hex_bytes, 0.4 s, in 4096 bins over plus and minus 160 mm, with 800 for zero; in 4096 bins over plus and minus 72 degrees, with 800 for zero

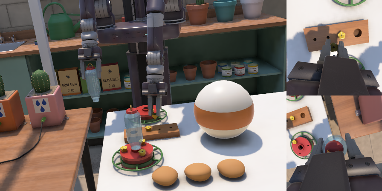R -266 386 1356, -2 89 -45, -100 0 5, 56. L -10 528 1222, -11 90 -42, -97 0 26, 21. Camera 616, -4 34 94, 99 11 0

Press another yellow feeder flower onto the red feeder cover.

7FD8027FC80080080079F517B775C978F7FB8F5FEB
